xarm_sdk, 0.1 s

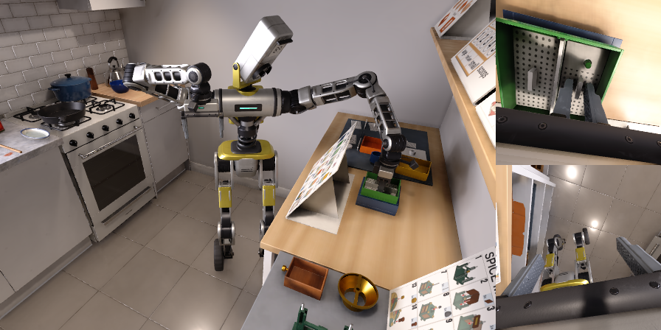R 364 -173 1185, 0 0 -100, 0 -100 0, 110. L 425 496 951, 0 0 -100, 85 -53 0, 18. Base. Camera 1286 -83 1632, -84 6 -53, 7 100 0
right.set_servo_cartesian([364.4, -173.3, 1184.7, -179.9, 0.0, 0.0])
right.set_gripper_position(850)
left.set_servo_cartesian([425.2, 495.8, 951.3, -180.0, -0.2, 58.1])
left.set_gripper_position(137)
base.move(0.0, 0.0, 0.0)

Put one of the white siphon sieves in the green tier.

right.set_servo_cartesian([364.5, -173.1, 1184.7, -179.9, 0.0, 0.0])
left.set_servo_cartesian([425.4, 495.8, 952.7, -180.0, -0.4, 58.1])
